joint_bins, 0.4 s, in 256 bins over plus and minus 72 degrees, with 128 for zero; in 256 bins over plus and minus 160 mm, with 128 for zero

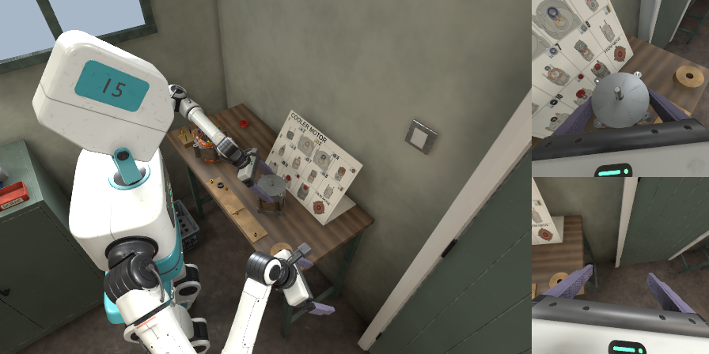R joints 34 57 -19 131 -128 95 41, 490 -297 1021, 61 3 -79, 4 -100 0, 128. L joints 76 63 -99 123 -139 47 54, 506 188 892, 59 -28 -76, -43 -90 0, 115. Torso joints 383. Camera 243 -632 1891, 19 65 -73, 96 -28 0

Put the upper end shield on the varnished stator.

128 128 128 128 128 128 128 255 126 127 128 127 126 127 129 255 128
